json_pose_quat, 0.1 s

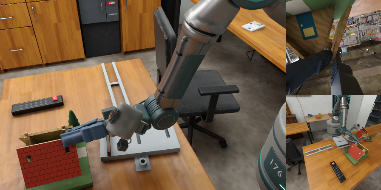R 733 -170 122, 100 2 -8, 2 87 50, 5. Base. Camera 689 296 608, -24 -74 -63, -95 31 0
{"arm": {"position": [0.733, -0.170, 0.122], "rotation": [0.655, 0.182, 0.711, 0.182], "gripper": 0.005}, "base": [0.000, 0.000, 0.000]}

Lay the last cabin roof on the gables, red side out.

{"arm": {"position": [0.733, -0.169, 0.124], "rotation": [0.656, 0.182, 0.709, 0.185], "gripper": 0.000}}
